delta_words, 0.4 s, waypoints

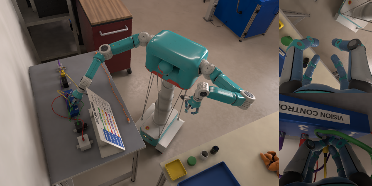R -435 1355 947, -53 74 -41, 5 -45 -89, 6, tips 0 -3 121, 8 0 124, 0 17 123, -17 0 122. L 395 1147 785, -13 99 1, -61 -9 79, 39, tips 0 26 123, 26 0 123, 0 -26 123, -26 0 123. Base. Camera 1419, 5 78 62, 100 -6 0

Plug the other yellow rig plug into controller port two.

R right 4 up 5 away 2 open 24t500483501i515500499m500513500r486500500 L right 0 open 1t500500500i500500500m500500500r500500500 B500500500
